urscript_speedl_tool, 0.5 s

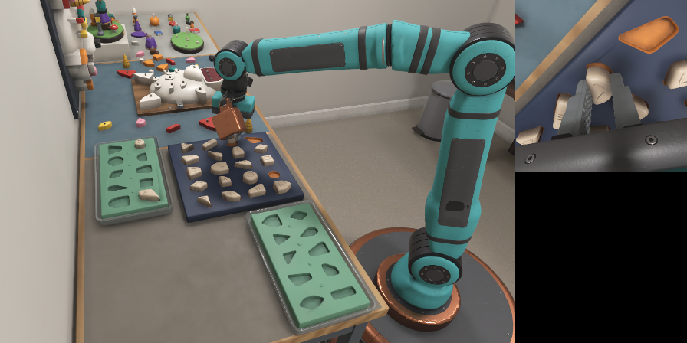R -35 621 918, 0 100 0, 98 0 -20, 21. Base. Camera 673, 4 64 77, 100 -6 0

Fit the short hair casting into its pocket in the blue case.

speedl(in_tool([0.000, -0.001, 0.017, 0.00, 0.00, 0.00]), a=5)
rq_move(254)
set_base([0.000, 0.000, 0.000])
